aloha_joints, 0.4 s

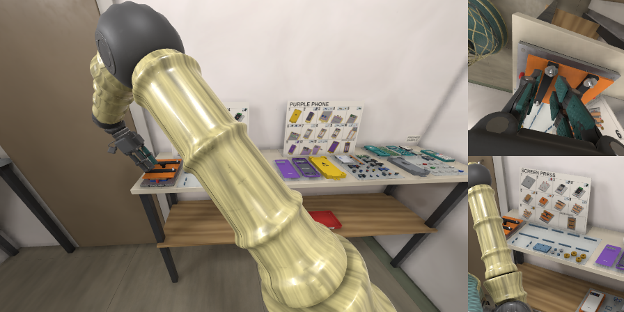R joints 138 -13 9 72 -15 -83 140, 822 -77 72, -21 -37 -90, 86 -51 1, 26. Torso joints 409. Base. Head -35 28. Camera 126 -52 433, 72 -50 -48, -57 -82 0
[2.408, -0.220, 0.165, 1.261, -0.260, -1.448, 2.446, 0.23, 0.409, 0.000, 0.000, 0.000, -0.603, 0.497]

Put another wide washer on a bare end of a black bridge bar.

[2.549, -0.150, 0.181, 1.461, -0.346, -1.350, 2.326, 0.23, 0.407, 0.000, 0.000, 0.000, -0.602, 0.496]
